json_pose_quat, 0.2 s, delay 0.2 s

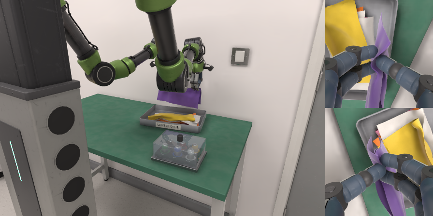R 678 -103 177, 0 0 -100, -100 2 0, 0, tips 0 0 141, 12 10 144, -12 7 145. L 637 77 177, 0 0 -100, 98 21 0, 0, tips 0 5 141, 12 -10 145, -12 -9 145. Base. Camera -354 -529 469, 79 50 -35, 53 -85 0
{"right": {"position": [0.678, -0.103, 0.177], "rotation": [0.002, -0.698, 0.716, 0.001], "gripper": 0.000, "thumb": [0.000, 0.000, 0.141], "index": [0.012, 0.010, 0.144], "middle": [-0.012, 0.007, 0.145]}, "left": {"position": [0.637, 0.077, 0.177], "rotation": [0.002, -0.627, -0.779, -0.001], "gripper": 0.000, "thumb": [0.000, 0.005, 0.141], "index": [0.012, -0.010, 0.145], "middle": [-0.012, -0.009, 0.145]}, "base": [0.000, 0.000, 0.000]}

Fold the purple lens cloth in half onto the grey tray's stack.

{"right": {"position": [0.677, -0.098, 0.151], "rotation": [0.002, -0.701, 0.713, 0.001], "thumb": [0.000, 0.013, 0.133], "index": [0.012, -0.003, 0.138], "middle": [-0.012, -0.008, 0.137]}, "left": {"position": [0.632, 0.080, 0.149], "rotation": [0.003, -0.624, -0.782, 0.000], "thumb": [0.000, -0.010, 0.133], "index": [0.012, 0.004, 0.139], "middle": [-0.012, 0.006, 0.138]}}
